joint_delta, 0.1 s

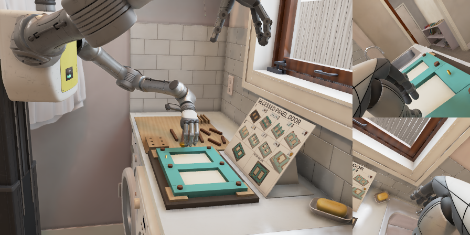R joints 79 74 -38 94 -104 96 -141, 626 -317 528, 0 0 -100, 99 -10 0, 104, tips 9 -10 133, 25 112 135, 7 113 135, -11 113 131. L joints 32 48 -43 105 98 -49 -50, 562 110 82, 3 -37 -93, -9 93 -37, 17, tips 16 -34 134, 25 -66 136, 7 -67 135, -12 -67 131. Torso joints 914. Base. Camera 423 -1147 560, 7 96 -28, 100 -6 5

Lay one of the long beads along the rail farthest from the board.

R500500500501500500501500 L470542501559425554601501t500500500i500500500m500500500r500500501 B500500500
